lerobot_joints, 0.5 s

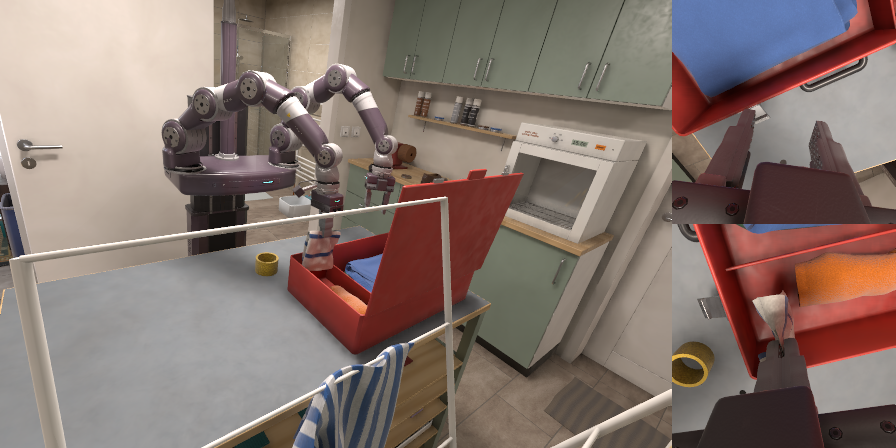R joints -31 45 10 73 -2 46 -57, 512 74 1053, 10 3 -99, 100 -2 10, 3. L joints 23 23 22 94 6 39 -62, 447 338 1070, 5 -5 -100, -57 -82 1, 52. Torso joints 819. Base. Camera 1220 -514 1462, -69 61 -38, 61 78 13
{"right_j1.pos": -30.7, "right_j2.pos": 45.3, "right_j3.pos": 9.8, "right_j4.pos": 73.2, "right_j5.pos": -1.7, "right_j6.pos": 45.8, "right_j7.pos": -57.4, "right_grip.pos": 3, "left_j1.pos": 23.0, "left_j2.pos": 23.5, "left_j3.pos": 21.8, "left_j4.pos": 93.6, "left_j5.pos": 5.7, "left_j6.pos": 39.3, "left_j7.pos": -62.2, "left_grip.pos": 55, "t1.pos": 819.1, "forward.pos": 0.0, "left.pos": 0.0, "turn_left.pos": 0.0}

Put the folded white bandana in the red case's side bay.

{"right_j1.pos": -30.7, "right_j2.pos": 48.4, "right_j3.pos": 11.8, "right_j4.pos": 72.8, "right_j5.pos": -0.2, "right_j6.pos": 41.9, "right_j7.pos": -58.8, "right_grip.pos": 0, "left_j1.pos": 23.0, "left_j2.pos": 23.5, "left_j3.pos": 21.8, "left_j4.pos": 93.6, "left_j5.pos": 5.8, "left_j6.pos": 39.3, "left_j7.pos": -62.2, "left_grip.pos": 55, "t1.pos": 819.2, "forward.pos": 0.0, "left.pos": 0.1, "turn_left.pos": 0.0}
